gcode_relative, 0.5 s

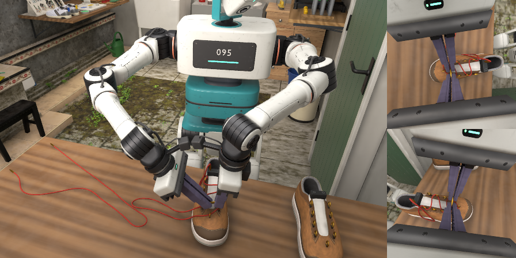R 543 -7 91, -14 62 -78, 99 0 -17, 4. L 545 28 101, -18 -13 -98, -98 0 18, 4. Base. Camera 1118 31 695, -83 -11 -54, -14 99 1

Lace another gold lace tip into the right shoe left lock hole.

T1 G91 G1 X0.0 Y0.0 Z0.0 A0.0 B0.0 C0.0 S0.0
T2 G91 G1 X0.0 Y0.0 Z0.0 A0.0 B0.0 C0.0 S19.0
